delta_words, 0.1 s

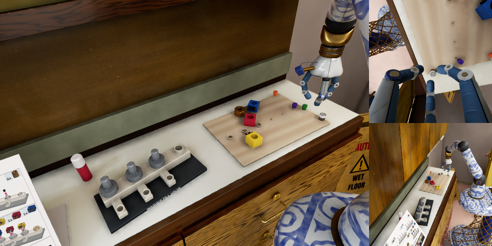R 400 441 642, 0 100 -1, 31 1 95, 32, tips 0 -24 146, 21 12 146, -21 12 146. Base. Camera 562, -6 62 78, 100 9 0

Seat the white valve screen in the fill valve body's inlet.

R right 39 down 20 away 16 ccw 3 open 1t500500500i500500500m500500500 B500500500
